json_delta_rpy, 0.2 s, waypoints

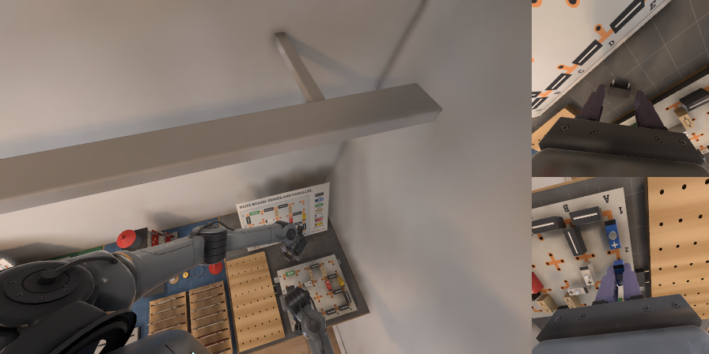R 235 -76 56, 0 0 -100, -73 68 0, 15. L 394 15 41, 0 1 -100, -3 -100 -1, 52. Base. Camera 216 35 1020, 42 26 -87, 54 -84 0

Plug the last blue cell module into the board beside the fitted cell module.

{"right": {"position": {"x": 0.0, "y": -0.1, "z": -4.6}, "grip": 0.00}, "left": {"position": {"x": -0.1, "y": 0.0, "z": 0.0}}, "base": {"forward": -0.2, "left": 0.5, "turn_left": 0.0}}
